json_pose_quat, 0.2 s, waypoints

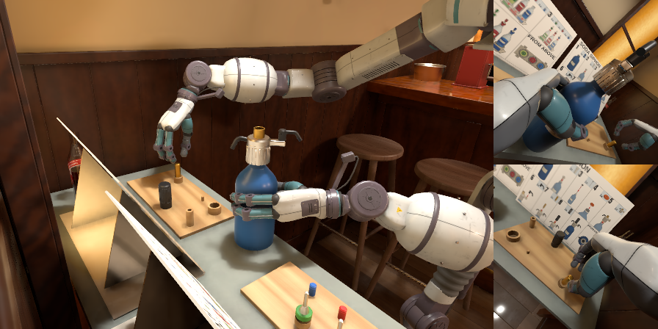R 691 -589 108, 0 0 -100, 86 51 0, 32, tips 22 31 153, 34 84 154, 9 84 154. L 572 -254 126, 47 -87 -17, -88 -47 -1, 84, tips 22 -8 153, 30 -111 155, 6 -112 154. Base. Camera 845 367 498, -35 -85 -40, -93 36 3
{"right": {"position": [0.691, -0.589, 0.108], "rotation": [0.001, -0.494, -0.869, 0.000], "gripper": 0.032, "thumb": [0.022, 0.031, 0.153], "index": [0.034, 0.084, 0.154], "middle": [0.009, 0.084, 0.154]}, "left": {"position": [0.572, -0.254, 0.126], "rotation": [0.327, 0.656, -0.396, 0.553], "gripper": 0.084, "thumb": [0.022, -0.008, 0.153], "index": [0.030, -0.111, 0.155], "middle": [0.006, -0.112, 0.154]}, "base": [0.000, 0.000, 0.000]}

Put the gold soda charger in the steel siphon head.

{"right": {"position": [0.691, -0.589, 0.102], "rotation": [0.002, -0.496, -0.868, 0.003], "thumb": [0.022, 0.032, 0.153], "index": [0.033, 0.084, 0.154], "middle": [0.009, 0.085, 0.154]}, "left": {"position": [0.572, -0.254, 0.124], "rotation": [0.330, 0.659, -0.393, 0.550], "gripper": 0.069, "thumb": [0.025, -0.043, 0.150], "index": [0.029, -0.089, 0.155], "middle": [0.006, -0.100, 0.153]}}
